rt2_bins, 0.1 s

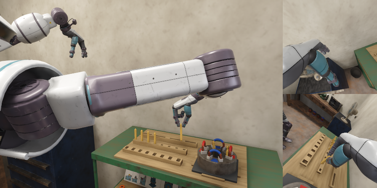R 686 -497 206, 1 3 -100, 14 99 3, 0, tips 21 43 153, 25 68 155, 8 54 84. L 771 178 592, 0 0 -100, -100 0 0, 119, tips 21 14 152, 30 -130 154, 6 -130 154. Base. Camera -310 -596 582, 93 30 -20, 30 -95 -3

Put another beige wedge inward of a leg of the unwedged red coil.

0 118 108 134 128 127 136 255 128 128 128 128 128 128 128 128 128 128 128 128 128 128 128 0 128 128 128 128 128 128 128 128 128 128 128 128
